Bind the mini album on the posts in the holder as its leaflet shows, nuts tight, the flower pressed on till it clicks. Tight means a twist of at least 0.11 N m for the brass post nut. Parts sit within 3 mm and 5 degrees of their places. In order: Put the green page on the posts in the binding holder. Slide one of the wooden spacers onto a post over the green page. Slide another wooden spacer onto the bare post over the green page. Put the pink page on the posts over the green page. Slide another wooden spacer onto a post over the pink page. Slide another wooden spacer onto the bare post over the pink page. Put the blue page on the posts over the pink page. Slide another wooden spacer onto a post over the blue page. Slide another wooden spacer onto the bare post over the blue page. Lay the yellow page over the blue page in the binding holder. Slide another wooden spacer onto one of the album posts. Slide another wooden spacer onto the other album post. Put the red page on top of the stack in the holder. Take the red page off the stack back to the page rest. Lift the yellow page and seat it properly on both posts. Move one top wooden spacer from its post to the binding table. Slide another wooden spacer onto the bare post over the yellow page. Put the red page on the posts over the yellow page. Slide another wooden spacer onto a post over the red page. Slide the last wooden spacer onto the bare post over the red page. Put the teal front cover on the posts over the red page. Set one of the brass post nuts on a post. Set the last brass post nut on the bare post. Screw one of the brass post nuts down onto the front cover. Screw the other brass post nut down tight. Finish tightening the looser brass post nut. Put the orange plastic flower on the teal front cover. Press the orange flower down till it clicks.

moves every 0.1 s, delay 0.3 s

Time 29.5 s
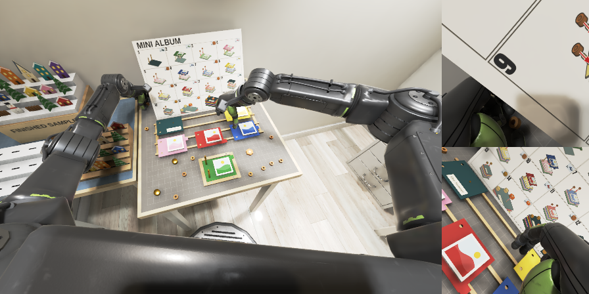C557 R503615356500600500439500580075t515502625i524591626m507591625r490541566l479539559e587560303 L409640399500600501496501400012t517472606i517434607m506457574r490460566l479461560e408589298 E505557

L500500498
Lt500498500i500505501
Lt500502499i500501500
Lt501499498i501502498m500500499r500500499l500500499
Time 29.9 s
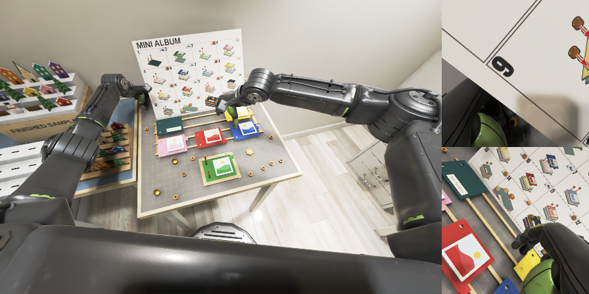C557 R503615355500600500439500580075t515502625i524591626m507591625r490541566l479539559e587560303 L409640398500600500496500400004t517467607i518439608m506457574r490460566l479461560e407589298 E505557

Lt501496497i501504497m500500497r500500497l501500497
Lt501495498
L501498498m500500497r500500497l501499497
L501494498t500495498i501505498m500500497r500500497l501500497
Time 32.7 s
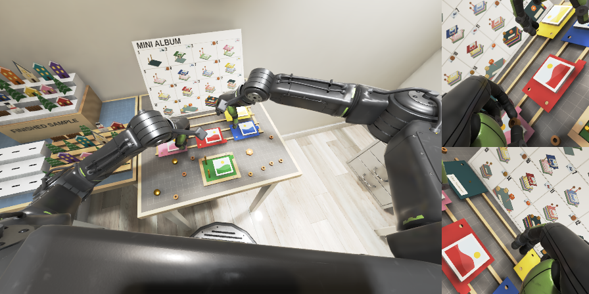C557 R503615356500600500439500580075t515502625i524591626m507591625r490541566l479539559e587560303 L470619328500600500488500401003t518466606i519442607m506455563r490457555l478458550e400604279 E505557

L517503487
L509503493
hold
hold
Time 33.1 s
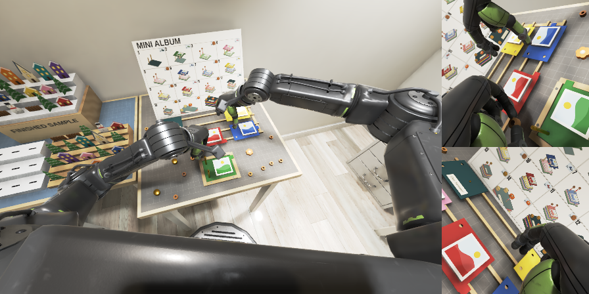C557 R503615356500600500439500580075t515502625i524591626m507591625r490541566l479539559e587560303 L483618319500600500472500404003t518466606i519441607m506455563r490457555l478458550e409607284 E505557

hold
hold
hold
L500500500
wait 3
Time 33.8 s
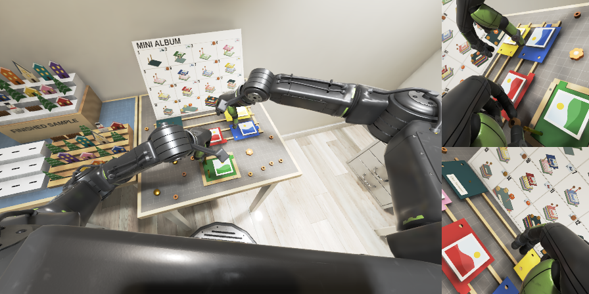C557 R503615356500600500439500580075t515502625i524591626m507591625r490541566l479539559e587560303 L485619318500600500472500404003t518466606i519441607m506455563r490457555l478458550e411608284 E505557

L501503497
L501507496
L500508497
L500507498
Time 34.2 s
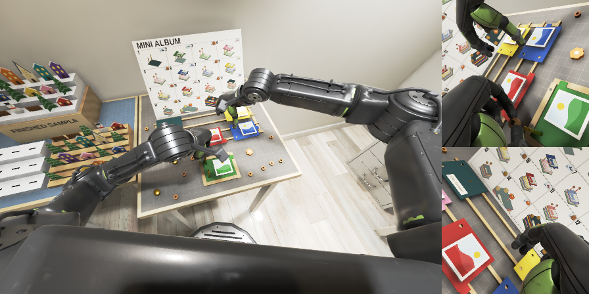C557 R503615356500600500439500580075t515502625i524591626m507591625r490541566l479539559e587560303 L485619318500600500472500404003t518466606i519441607m506455563r490457555l478458550e411608284 E505557

L500505499
L500504499
L500504499
L500505499
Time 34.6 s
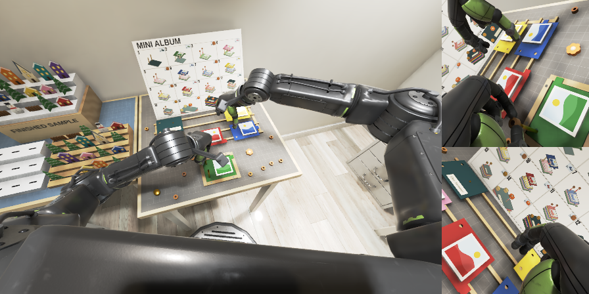C557 R503615356500600500439500580075t515502625i524591626m507591625r490541566l479539559e587560303 L485623317500600500472500404003t518466606i519441607m506455563r490457555l478458550e410610281 E505557

L500511499
L500517499
L500522499501500500500
L500524499
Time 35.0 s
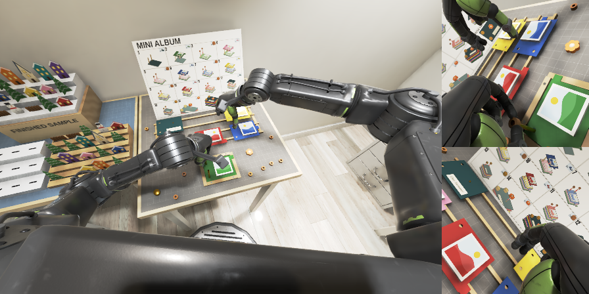C557 R503615356500600500439500580075t515502625i524591626m507591625r490541566l479539559e587560303 L485626317500600500472500404003t518466606i519441607m506455563r490457555l478458550e410610280 E505557

L500520499
L500512499t500497499i500505498
L500505499t500499500i500502499
Lt500501500i500499500
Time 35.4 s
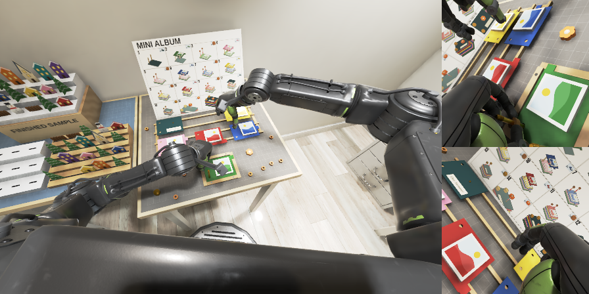C557 R503615356500600500439500580075t515502625i524591626m507591625r490541566l479539559e587560303 L485635318500600500472500404003t518466606i519442607m506455563r490457555l478458550e407612275 E505557

Lt500503500i500497500
Lt500504501i500496500
hold
Lt500501500
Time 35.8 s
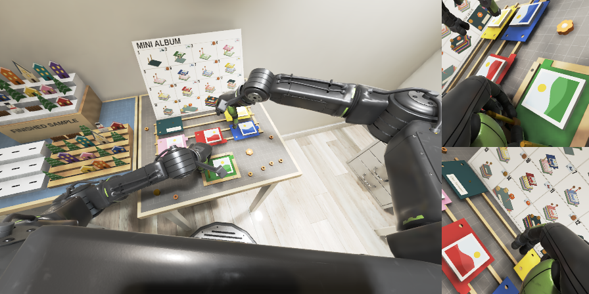C557 R503615356500600500439500580075t515502625i524591626m507591625r490541566l479539559e587560303 L485638318500600500472500404004t518467606i518441608m506455563r490457555l478458550e407613273 E505557

hold
L501498499
L501492499
L500483499
L500471499e505493516
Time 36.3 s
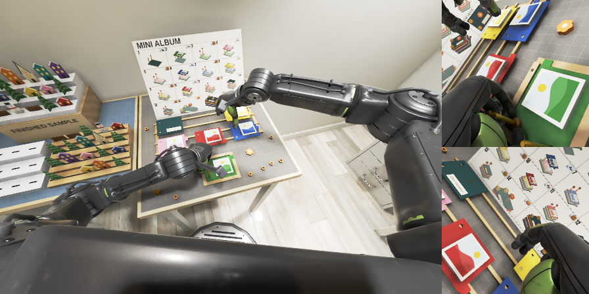C557 R503615356500600500439500580075t515502625i524591626m507591625r490541566l479539559e587560303 L485638317500600500472500404009t518470606i518437608m506455563r490457555l478458550e407613273 E505557

L501464499m500500501
L501469500i500499500m500501505r500501502l500501501
L501479499m500501506r500502506l501502505
L500489499m500500506r500502504l501503505
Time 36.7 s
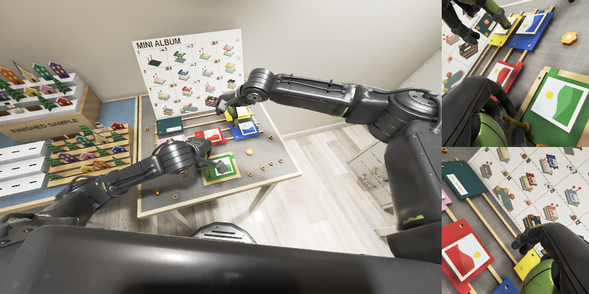C557 R503615356500600500439500580075t515502625i524591626m507591625r490541566l479539559e587560303 L485629317501600501472501404009t518470606i518437608m506455563r490457555l478458550e408611277 E505557

Lm500500506r500502506l501501506
Lm500501505r500501505
Ll500500503
Lr500500502 B500500501
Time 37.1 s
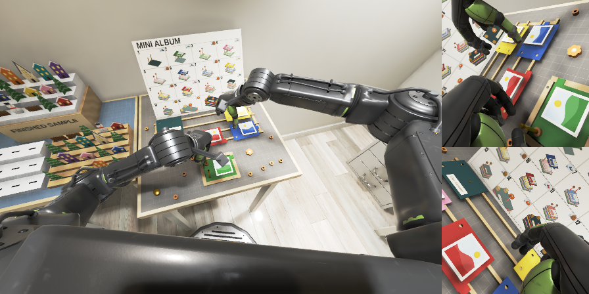C557 R503615356500600500439500580075t515502625i524591626m507591625r490541566l479539559e587560303 L485621317500600501472501404009t518470606i518436608m506456569r490459560l479460555e410609282 E505557

Lm500500501r500500501l500500501 B498496511
Lr500500501 B494490528
B491484543
B490482549
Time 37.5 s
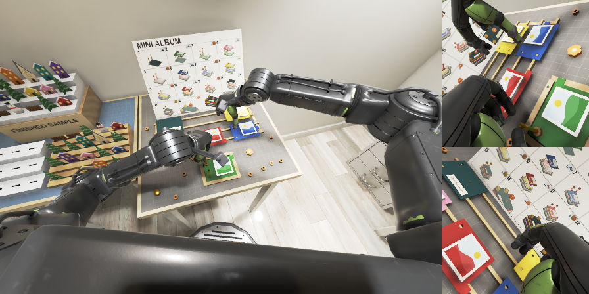C557 R503615356500600500439500580075t515502625i524591626m507591625r490541566l479539559e587560303 L485621317500600500472500404009t518470606i518436608m506457573r490460565l479461559e411609282 E505557

B491484544
B494490530
hold
hold
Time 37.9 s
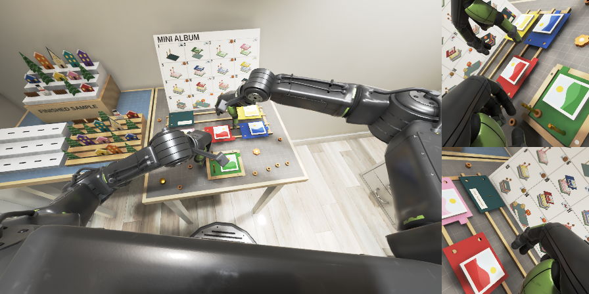C557 R503614356500600500439500580075t515502625i524591626m507591625r490541566l479539559e587560303 L485621317500600501472501404009t518470606i518436608m506456574r490460566l478461559e411609285 E505557

hold
hold
hold
hold
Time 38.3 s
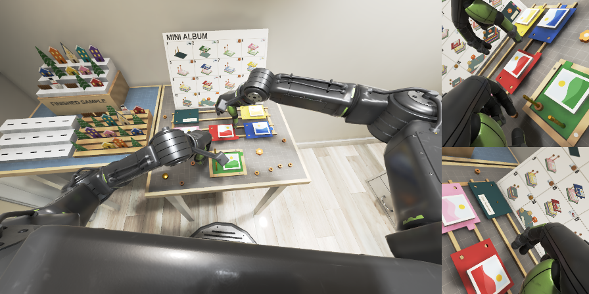C557 R503615356500600500439500580075t515502625i524591626m507591625r490541566l479539559e587560303 L485622318500600500472500404009t518470606i518436608m506456574r490460566l478461559e411609282 E505557

hold
hold
hold
hold
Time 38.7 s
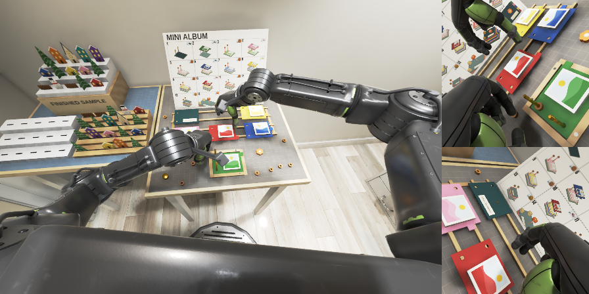C557 R503615356500600500439500580075t515502625i524591626m507591625r490541566l479539559e587560303 L485621317500600500472501404009t518470606i518436608m506456574r490460566l478461559e410609282 E505557

Le498496503
Le491485511
Le486475518
Le485470520
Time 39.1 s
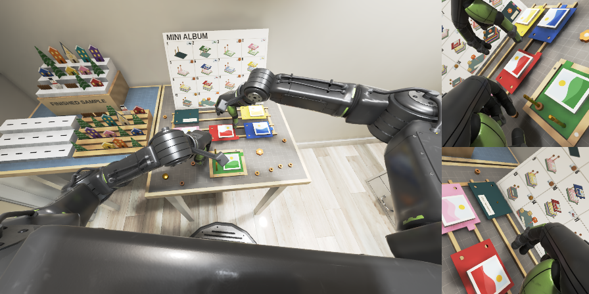C557 R503615356500600500439500580075t515502625i524591626m507591625r490541566l479539559e587560303 L485622317500600500472500404009t518470606i518436608m506456574r490460566l478461559e411609282 E505557

Le487469519
Le489468518
L501498499e491468517
Le493468516
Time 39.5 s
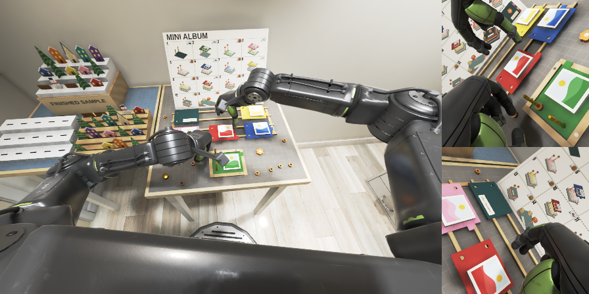C557 R503615356500600500439500580075t515502625i524591626m507591625r490541566l479539559e587560303 L485622317500600501472501404009t518470606i518436608m506456574r490460566l478461559e406600288 E505557

Le494467515
Le496467514
Le498467513
Le500468512
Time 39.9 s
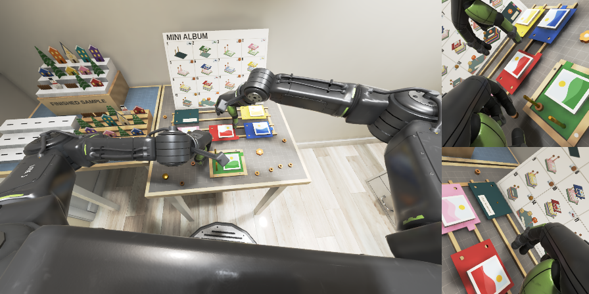C557 R503615356500600500439500580075t515502625i524591626m507591625r490541566l479539559e587560303 L485622317500600501472501404009t518470606i518436608m506456574r490460566l478461559e402586296 E505557

Le502468511
Le504465511
L501498499500500499500e504473507
Le501489502
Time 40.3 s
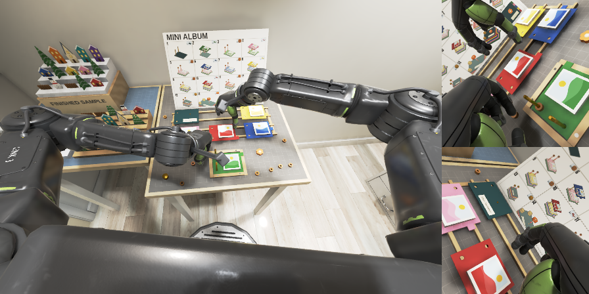C557 R503615356500600500439500580075t515502625i524591626m507591625r490541566l479539559e587560303 L485622317500600500472500404009t518470606i518436608m506456574r490460566l478461559e401571302 E505557

hold
hold
L500500501500503500500t500503500i499498500
L499501504500506500500
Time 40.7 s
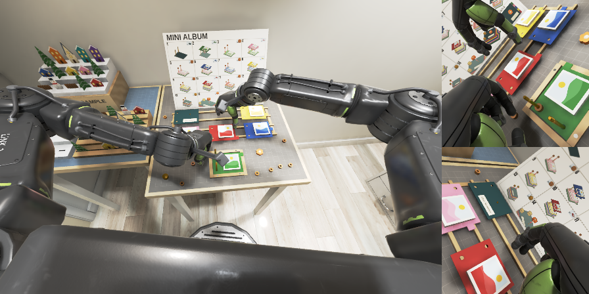C557 R503615356500600500439500580075t515502625i524591626m507591625r490541566l479539559e587560303 L485622317501600500472501404009t518470606i518436608m506456574r490460566l478461559e402561305 E505557

L498503508500510500500i499498500
L497505510500514500500
L496506512500516501500
L496506513501517500500
